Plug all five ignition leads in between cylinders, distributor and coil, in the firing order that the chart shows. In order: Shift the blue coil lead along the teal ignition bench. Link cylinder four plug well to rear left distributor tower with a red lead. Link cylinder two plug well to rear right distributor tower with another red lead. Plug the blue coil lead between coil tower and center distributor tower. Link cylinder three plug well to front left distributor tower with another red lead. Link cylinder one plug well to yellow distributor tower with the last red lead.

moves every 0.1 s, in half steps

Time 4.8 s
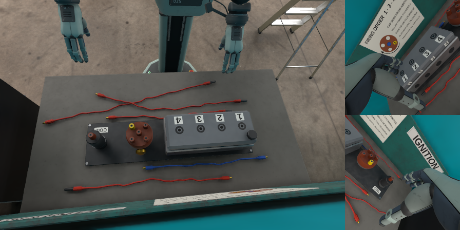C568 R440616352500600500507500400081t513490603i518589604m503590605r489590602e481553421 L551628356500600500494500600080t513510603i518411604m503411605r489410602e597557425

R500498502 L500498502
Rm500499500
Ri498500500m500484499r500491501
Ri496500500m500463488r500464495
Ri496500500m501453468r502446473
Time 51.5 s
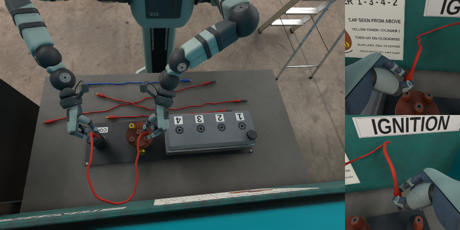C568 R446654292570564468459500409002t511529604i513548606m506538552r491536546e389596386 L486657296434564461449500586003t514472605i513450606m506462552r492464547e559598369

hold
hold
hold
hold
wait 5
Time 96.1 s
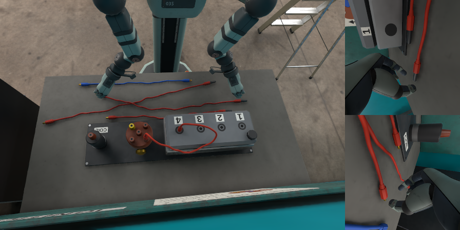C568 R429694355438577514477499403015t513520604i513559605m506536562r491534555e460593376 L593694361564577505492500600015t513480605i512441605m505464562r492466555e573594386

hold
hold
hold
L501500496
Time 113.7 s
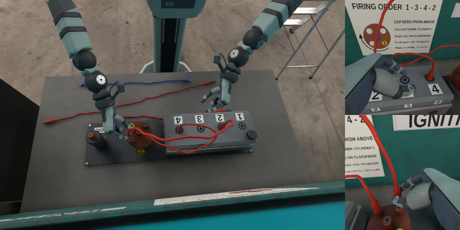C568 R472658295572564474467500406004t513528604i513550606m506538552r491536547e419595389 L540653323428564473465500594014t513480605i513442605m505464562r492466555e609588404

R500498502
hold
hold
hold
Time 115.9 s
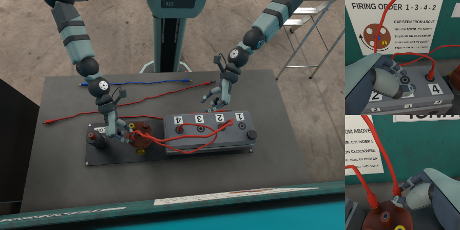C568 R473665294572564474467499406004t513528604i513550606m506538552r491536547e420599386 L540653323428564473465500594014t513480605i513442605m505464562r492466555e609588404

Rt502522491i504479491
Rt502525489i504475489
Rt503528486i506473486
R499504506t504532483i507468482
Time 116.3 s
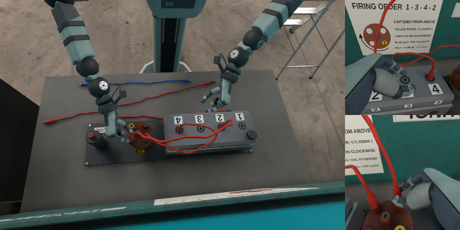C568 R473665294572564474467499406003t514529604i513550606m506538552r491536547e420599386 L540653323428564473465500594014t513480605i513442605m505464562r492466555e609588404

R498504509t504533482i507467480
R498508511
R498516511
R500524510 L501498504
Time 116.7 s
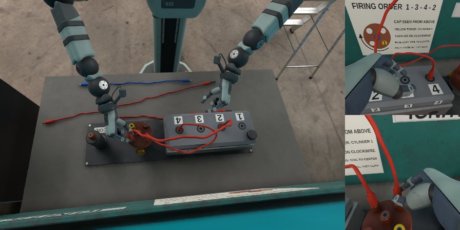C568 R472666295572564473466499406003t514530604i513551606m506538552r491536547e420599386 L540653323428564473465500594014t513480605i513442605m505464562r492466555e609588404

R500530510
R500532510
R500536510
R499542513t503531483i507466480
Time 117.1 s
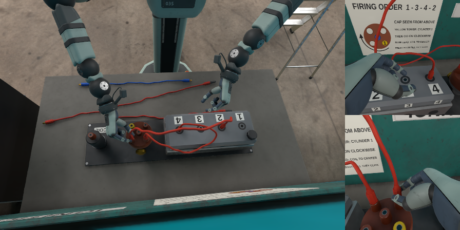C568 R473668295573563472466497406002t515530604i514551606m506538552r491536547e420601386 L540653323428564473465500594014t513480605i513442605m505464562r492466555e609588404

R501546512
R501544512
hold
R501540512
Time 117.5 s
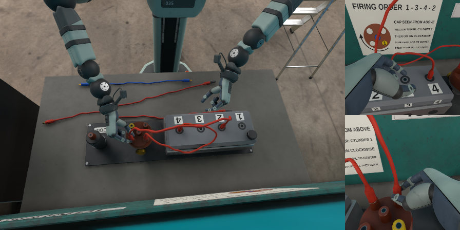C568 R472669295573562471466496406002t516531603i514552606m506538552r491536547e420603385 L540653323428564473465500594014t513480605i513442605m505464562r492466555e609588404

hold
hold
hold
hold
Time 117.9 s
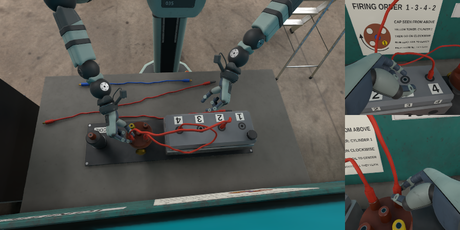C568 R472669295573562471466496406002t516531603i514552606m506538552r491536547e420603385 L540653323428564473465500594014t513480605i513442605m505464562r492466555e609588404

hold
hold
R502516508e500502500
R500494502
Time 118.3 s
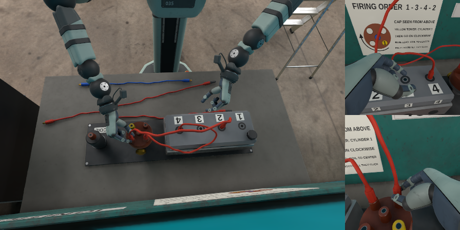C568 R472668295573563473466498406002t515531603i514552606m506538552r491536547e420602385 L540653323428564473465500594014t513480605i513442605m505464562r492466555e609588404

R502492502
hold
hold
Rt504525488i506471486
Rt503517493i504478491m500500499r500501499
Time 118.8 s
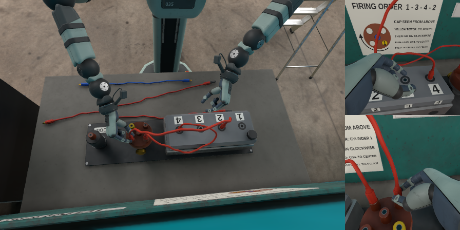C568 R473668295572564474467499406003t513530604i513551606m506538552r491536546e420601386 L540653323428564473465500594014t513480605i513442605m505464562r492466555e609588404

R501496504t503518493
R501494504t503516494i504480492
Rt504520492i505476490m500500501r500500501
R501492504t504524489i503473487
Rt503527487i501470484
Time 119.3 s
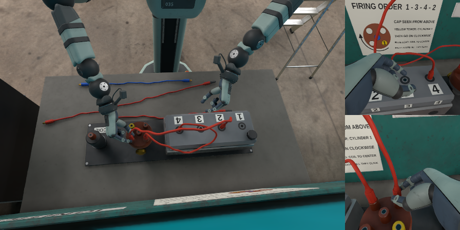C568 R472668295572564474467500406003t513529604i514551606m506538552r491537547e419601386 L540653323428564473465500594014t513480605i513442605m505464562r492466555e609588404

Rt506530485i506468483
Rt507532482i507466480
hold
hold
R501498504
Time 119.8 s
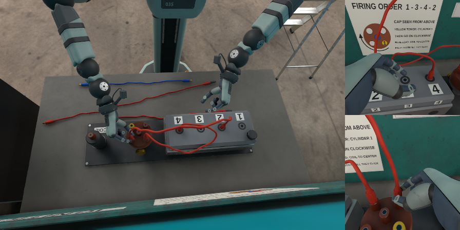C568 R473668295572564474467500406003t512530604i513551606m506538553r491537547e419601386 L540653323428564473465500594014t513480605i513442605m505464562r492466555e609588404

hold
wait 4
Rt508532482
hold
hold
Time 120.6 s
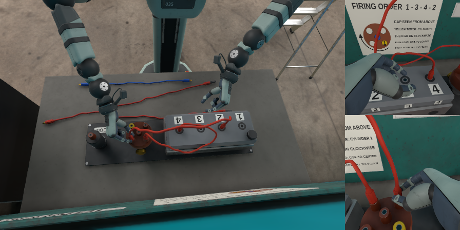C568 R473668295572564474467499406003t513530604i513551606m506538553r491537547e419601386 L540653323428564473465500594014t513480605i513442605m505464562r492466555e609588404

Rt505522490i504476489
Rt501505498i501494498
Rt500499500i499500500
Ri499500500
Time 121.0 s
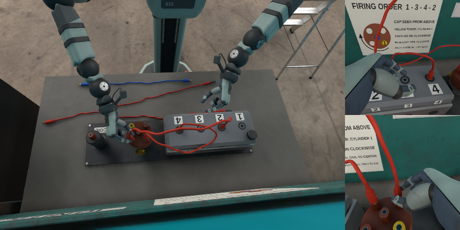C568 R473668295572564474467499406005t512528604i513553606m506538553r491537547e419601386 L540653323428564473465500594014t513480605i513442605m505464562r492466555e609588404

Rt500499500i500500499
hold
Rt500497500i500502499
Rt500493500i499506499m500498503r500498503
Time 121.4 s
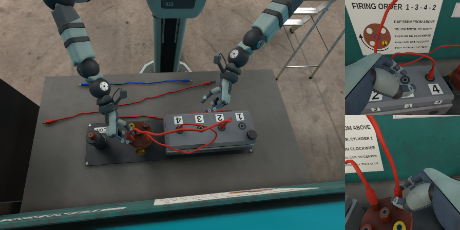C568 R473668295572564474467500406008t512527604i513555606m506538553r491537547e420601386 L540653323428564473465500594014t513480605i513442605m505464562r492466555e609588404

R500498502m500500505r500499504
Ri500503500m499500505r500499504
Rm499500505r500499505
Ri500499500
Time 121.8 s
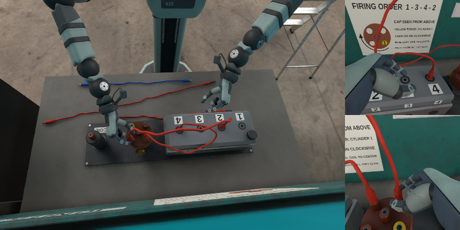C568 R473668295572564474467500406015t512521604i513560605m505537559r491535553e420601386 L540653323428564473465500594014t513480605i513442605m505464562r492466555e609588404

R499498504t500499501m500500502r500499503 L503500503
R497494505m500500502r500499502 L506502507501500496500
R489488506i500499500 L511508512502502489500
R478480511 L517514521504504481500
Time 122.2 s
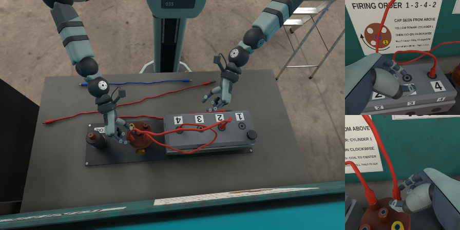C568 R471666296572564474467500406016t512520605i512559605m505537561r491534555e419600387 L542654324431568475466501594014t513480605i513442605m505464562r492466555e609587404

R467476517500500502500m500500501 L524520525507504474500
R463480527500498508500m500500501 L527522529506504470500
R467488536501496516500 L527524531505504468500
R479502545503494524500m500500501 L529526531507504468500
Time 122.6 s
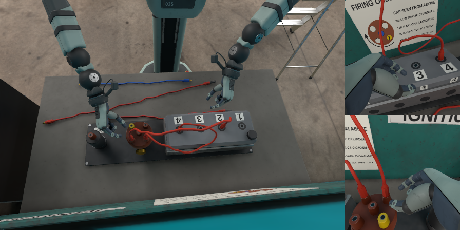C568 R464663301567570476468498405015t512520605i513559605m505537562r491534555e414596392 L547660330447582480469504595014t513480605i513442605m505464562r492466555e607583406

R491512553505494532500 L529526529507504468500
R498520558504492536500 L529526529508504470500
R500522557504492538500 L527526529508506470500
R502524557504492538500 L527526531507506468500
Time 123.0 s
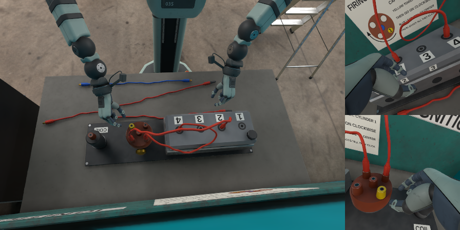C568 R462668313549585481475493403015t512520605i513559605m505537562r491534555e414589395 L554666336466593486474505596014t513480605i513442605m505464562r492466555e603579406

R502522557504492538500 L527526531505504468500
R503524559506492538500 L529528531505504468500
R502524557506492538500 L528526527507504468500
R502524557504492538500 L527526523507504468500
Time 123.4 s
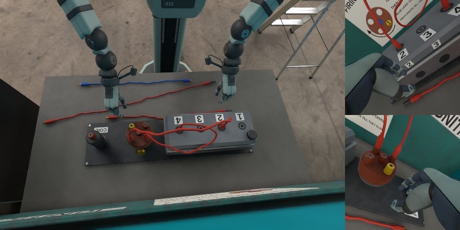C568 R462674325525596486483491402015t512520605i513559605m505537562r491534555e420582395 L560672342488599491478506597014t513480605i513442605m505464562r492466555e596576404

R503524553504492538500 L529526518507504468500
R503526544506492538500 L528528514507506468500
R505526534506492538500 L529528510506506470500
R507526523506490538500 L529530510506504470500
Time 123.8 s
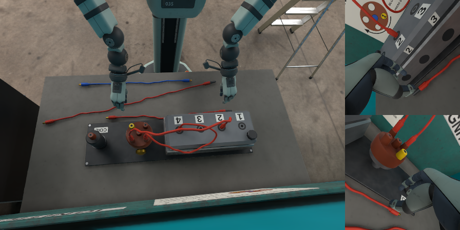C568 R461680333499600491491491401015t512520605i513559605m505537562r491534555e432578391 L567678344510599496483506598014t513480605i513442605m505464562r492466555e588576400

R509526512504490538500 L529530510507504468500
R508528508504492538500 L528528508507504468500e457522471
R506528509504492538500 L528528508507504468500e459528472
R506528509504492538500 L528530508505504468500
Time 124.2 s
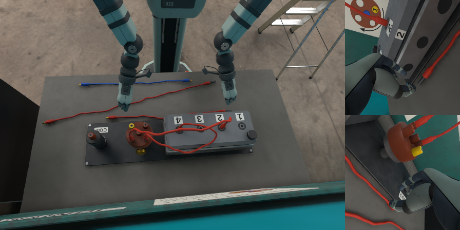C568 R461685335472596493500493400015t512520605i513559605m505537562r491534555e450579384 L573685346533594501487504599014t513480605i513442605m505464562r492466555e579579394

R506528511504492538500 L529530510505506468500
R506528511504492536500 L529530510507506468500
R506528511504492536500e575544478 L529530510507504468500
R506528509504494536500 L526528509506504470500
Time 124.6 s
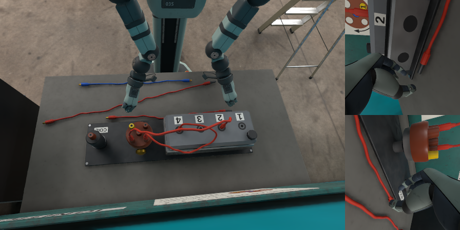C568 R462691336448585493508496400015t512520605i513559605m505537562r491534555e467586380 L580691347553584503491502600014t513480605i513442605m505464562r492466555e569587389

R504524509505494532500 L522524507505504474500
R504518507503496524500 L518518506504502481500
R501510506501496514500 L511510506503502487500
R499504504500498508500
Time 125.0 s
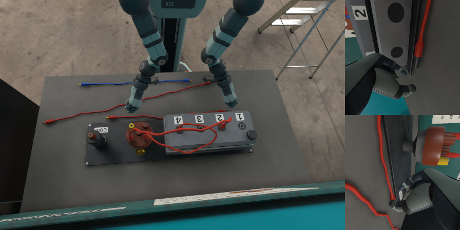C568 R462694337436577493511500401015t512520605i513559605m505537562r491534555e477593378 L584695348564577505494500600014t513480605i513442605m505464562r492466555e563593386

L501500504500500498500
hold
R500498502
B499499500
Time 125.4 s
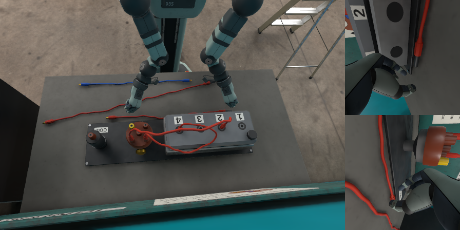C568 R462694337436576493511500401015t512520605i513559605m505537562r491534555e478593378 L584695348564577504493500600014t513480605i513442605m505464562r492466555e562593386

B495493500
B487483500
L495496503 B479472500
R491498506500500498500 B471463499
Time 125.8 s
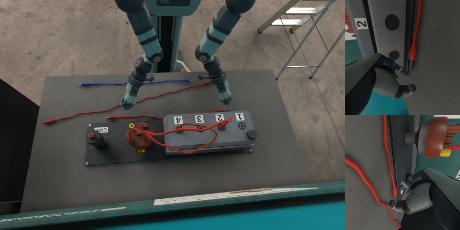C568 R454694342435576493511500401015t512520605i513559605m505537562r491534555e472593382 L576695353563577505493500600014t513480605i513442605m505464562r492466555e556593390

R491498506 B466455499
B462450499
B460448500
B460448500
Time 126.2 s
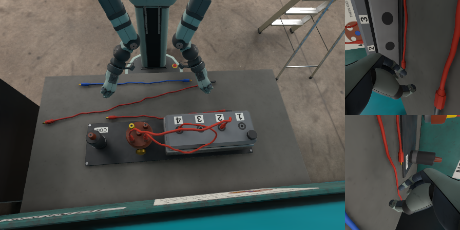C568 R431694356436576493511500401015t512520605i513559605m505537562r491534555e450593396 L553695367564577504494500600014t513480605i513442605m505464562r492466555e535593403

B461450500
B465455499
B470462499
B478471499
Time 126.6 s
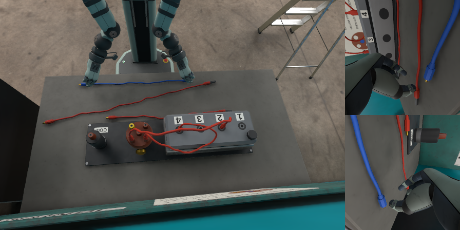C568 R411694369436577493511500401015t512520605i513559605m505537562r491534555e429593409 L533694380564577504494500600014t513480605i513442605m505464562r492466555e514593416

B485481500
B494491500
hold
hold
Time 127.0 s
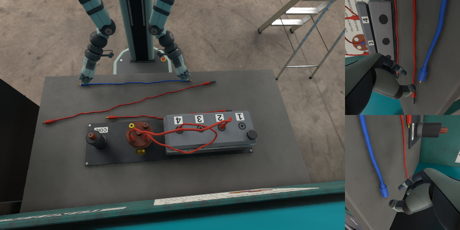C568 R408694371436576493511500401015t512520605i513559605m505537562r491534555e424593412 L530695381564577504494500600014t513480605i513442605m505464562r492466555e509594419

hold
hold
hold
hold
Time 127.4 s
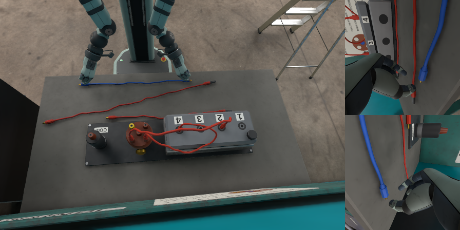C568 R408694371436576493511500401015t512520605i513559605m505537562r491534555e424593412 L530694382564577504494500600014t513480605i513442605m505464562r492466555e509593419

hold
hold
hold
hold
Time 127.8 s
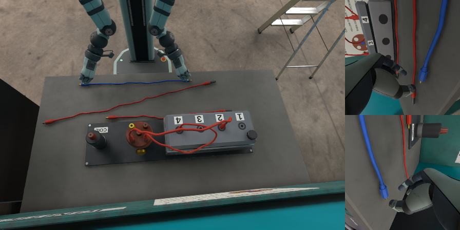C568 R408694371436576493511500401015t512520605i513559605m505537562r491534555e424593412 L530695382564577504494500600014t513480605i513442605m505464562r492466555e509593419

R496506501 L497506503
R493516497 L496516501
R490526494 L496528499
R490530494 L496532499
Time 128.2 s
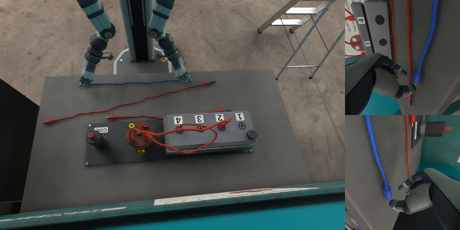C568 R406698370436576493510500401015t512520605i513559605m505537562r491534555e424596411 L529699381564577504494500600014t513480605i513442605m505464562r492466555e508596418

R493528497 L496530501
R498524500 L497524503500502498500
R500518502 L499518504
R501512504 L501510504
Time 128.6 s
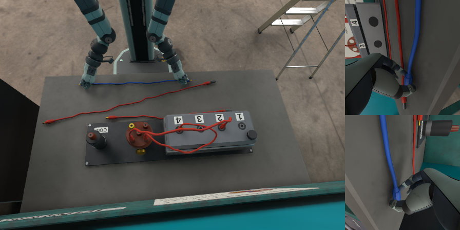C568 R406703369436576493511500401015t512520605i513559605m505537562r491534555e424601409 L529704381564576504494500600014t513480605i513442605m505464562r492466555e506602417

R500504502 L500504502
hold
Rt502500500
hold
Rt502503500i500499500 Lt501497500i500501500
Rt501506500i500495500 L500502502t501494500i500504500
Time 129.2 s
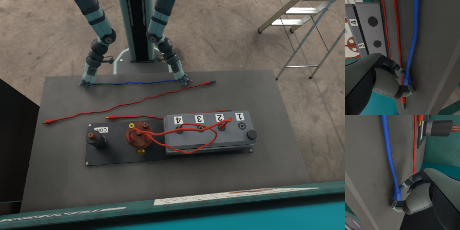C568 R406703369436576493511500401015t511521605i513559605m505537562r491534555e424602409 L529704381564576504494500600013t512479605i513442605m505464562r492466555e506602417

R498502502
Rt501506500i500495500 Lt501494500i500505500
Rt502506500i501495500 Lt501494500i501505500
Rt502506500i501494500 Lt501494500i501506500
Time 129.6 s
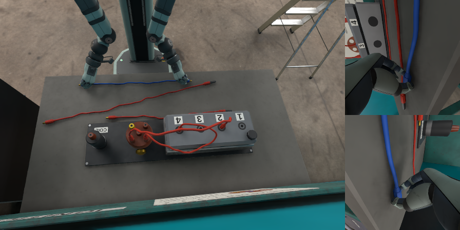C568 R406703369436576493511500401007t511527605i513554606m505537562r491534555e424602409 L529704381564576503494500600005t512473605i512445606m505464562r492466555e506603417

Rt501506500i501494500 Lt501494500i501507500
Rt501501500 Lt501499500i501506500
Rt502514495i502486495m500500499r500500499 Lt502486495i502515495m500500499r500500499
Rt504526488i505474488m500500497r500500498 Lt504474488i505526488m500500497r500500497
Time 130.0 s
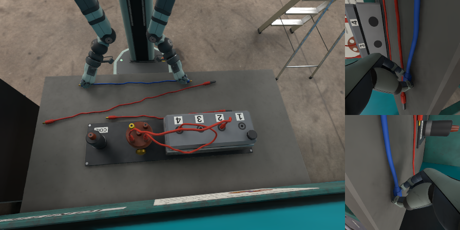C568 R406703369436576493511499401003t512529605i513552606m505537562r491534555e424602409 L529704381565576503494500600002t512470605i513447606m505464562r492466555e506603417

Rt505535481i507466480r500500497 Lt505466481i507534480
Rt505533482m500500497 Lm500500497
Rm500500497r500500498 Lt505467482i508534480m500500497r500500498
R501500504r500500498 Lr500500498
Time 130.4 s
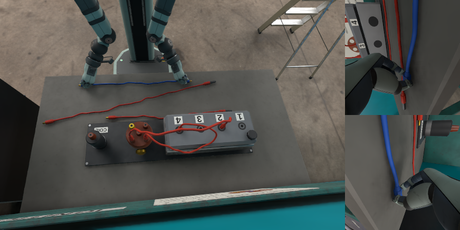C568 R406703369436576492511499401001t511531604i513552606m505537558r491534552e424602409 L529704381565576503494500600001t512469604i513448606m506463558r492466552e506603417

R501492504m500500497r500500498 L499492504m500500497r500500498
R503478503 L497478505500498502500
R507454503501500496500t505530485i506468483m500500498r500501498 L494454501499498504500t504469484i506532483m500500497r500500498
R509436502500502492500t504523490i504475489m500500498r500501498 L492438502498496509500t503477490i505525489
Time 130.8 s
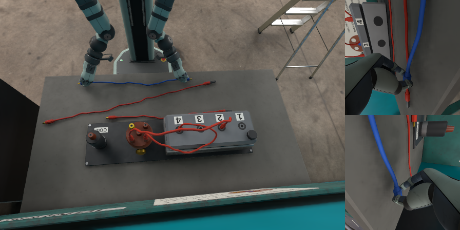C568 R407697369437578493510500401002t511531604i513552606m505537555r491534550e423597411 L528698381563578504493500600001t512469604i513448606m506463555r492466550e507598418

R513428503501506484500t504516494i503482493m500500498r500501498 L488430501498492517500t502484494i503518493m500500498r500500498
R515430503501512475500m500500498r500501498 L486432501497488523500m500499498r500499498
R516432501501514467500t504516494m500501498 L484434499494484530500
R516436501503514465500r500501499 L481436498493482534500
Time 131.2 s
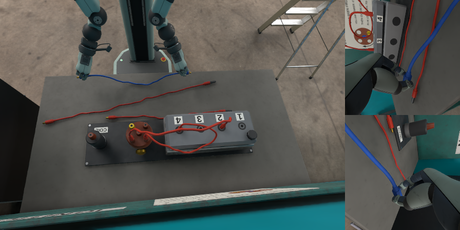C568 R410683370453588498502499400002t511530604i516552606m505538553r491535547e414582416 L525684381548588506484502599002t512470605i513448606m506462553r492465548e514583424

R516436501503514465500 L481438498494482536500
R516438499503516465500 L481440496494484536500r500499499e564458539
R512446491503516465500 L476446491495484534500e556470533
R511456483503514465500 L470454484495484534500
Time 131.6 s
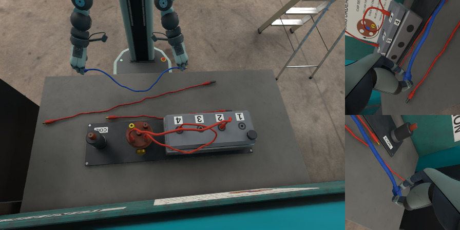C568 R414672369476597504491502400003t512530604i516552606m505538553r491536547e401572423 L519673379523597507472500596002t512470605i513448606m506462552r492464547e526573432

R509466474502514463500e433500513 L462462477493482534500
R505472468502516463500e438510507 L459466472494482536500
R505474466503516465500t504516494e446514504 L456468469494484536500t502481493i504520492
R505474468501514465500 L457468471493484534500
